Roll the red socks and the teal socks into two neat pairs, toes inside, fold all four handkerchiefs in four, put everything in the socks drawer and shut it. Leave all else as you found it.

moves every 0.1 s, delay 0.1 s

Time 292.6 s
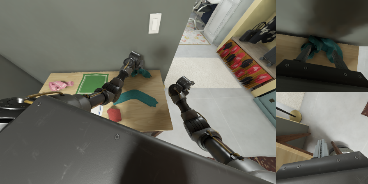C558 R584670348521596516558501419001e574624272 L499660416511589544599490495070e459618322 E520558

R488495472505486501532e532520461 L487500459499503501505
R485495462506483501500e532522452 L483499448499504501500
R484493461505483501540e525518453 L483497447500504501500
R484494462505483501533e520515456 L483500448499504501500
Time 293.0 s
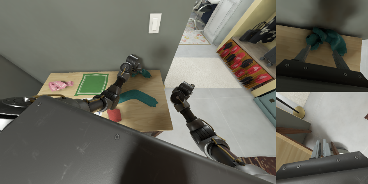C558 R579668337517595526572506431024e586632255 L494659400512589543599491491075e453630307 E520558

R484495465505483501535 L483501450499504501505
R484495465505482501500 L483501449499504501500
R484494463505482501523 L483500448499504501500
R484493463505483501500 L484500448498504501500
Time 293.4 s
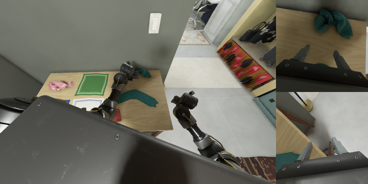C558 R573666321508593536587511452073e591637237 L487659378514590542599492485080e450639288 E520558

R485494466505484501500 L484500451498503501500
R490497479503490501500 L490501469499502500500
R497499492 L496501489500501500503
R500500500500500500500
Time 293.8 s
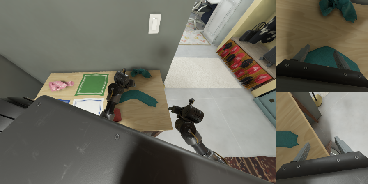C558 R568664310500591542594515469083e591639227 L482659363515590540598492481080e449642276 E520558

L500501501
hold
hold
R500500500
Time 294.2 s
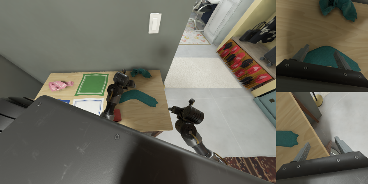C558 R568664310500591542594515469083e591639227 L482659363515590540598492481083e449642275 E520558

hold
hold
hold
B499500500
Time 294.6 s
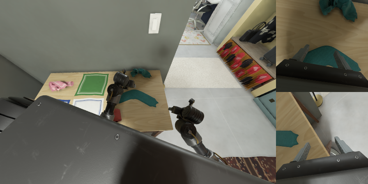C558 R568664310500591542594515469083e591639227 L482659363515590540598492481083e449642275 E520558

B490500500
B476500500
B463500500
B459500499
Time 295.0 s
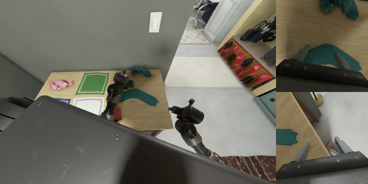C559 R568664309500591542594515469083e589639223 L482659362514591540598493481083e447642271 E520558

B464500499
B477500499
B492500498
B500500493
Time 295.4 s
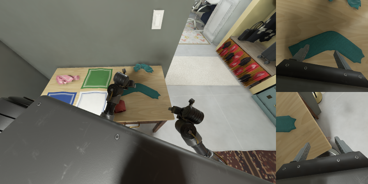C558 R568664311500590543594515469083e591639228 L482658363515590541598492481083e450643277 E520558

B501500486
B500500477
L500498497 B500500468
L501499499 B500500460
